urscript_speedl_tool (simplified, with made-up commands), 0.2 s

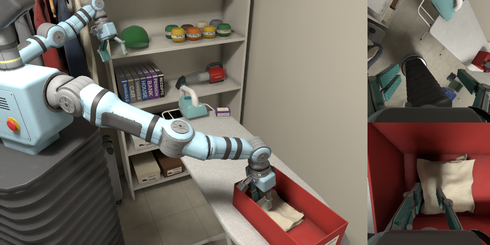R 246 709 660, 21 98 8, 49 -4 -87, 35. L -318 388 1230, 28 94 -21, 80 -35 -48, 120. Camera 1624, -1 52 86, 100 3 0

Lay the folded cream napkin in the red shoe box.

right: speedl(in_tool([0.025, -0.011, -0.077, 0.02, -0.18, 0.00]), a=5)
right: rq_move(181)
left: speedl(in_tool([0.000, 0.000, 0.000, 0.00, 0.00, 0.00]), a=5)
left: rq_move(0)
